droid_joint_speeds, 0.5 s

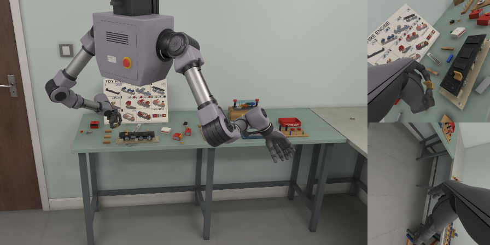R joints -26 41 110 0 -66 6, 321 -551 192, -23 -61 -76, 95 2 -30, 96, tips 15 -12 123, 26 105 124, 5 106 125, -16 106 122, -40 102 103. L joints -38 28 103 -4 -32 44, 260 438 77, -1 1 -100, -95 -30 0, 3, tips 15 -33 108, 22 -57 110, 5 -45 63, -12 -42 56, -28 -40 51. Torso joints 646. Base. Camera -1027 -1048 934, 73 56 -39, 61 -79 2

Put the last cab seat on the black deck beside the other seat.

[0.00, 0.00, 0.00, 0.00, 0.00, 0.00, 0.00, 0.000, 0.000, 0.000, 0.000, 0.000, 0.000, 0.000, 0.000, 0.000, 0.000, 0.000, 0.000, 0.000, 0.000, 0.000, 0.21, 0.20, 0.11, 1.59, -0.20, -2.20, 1.00, 0.000, 0.000, 0.000, 0.000, 0.000, 0.000, 0.000, 0.000, 0.000, 0.000, 0.000, 0.000, 0.000, 0.000, 0.000, 0.000, 0.000, 0.000, 0.000]
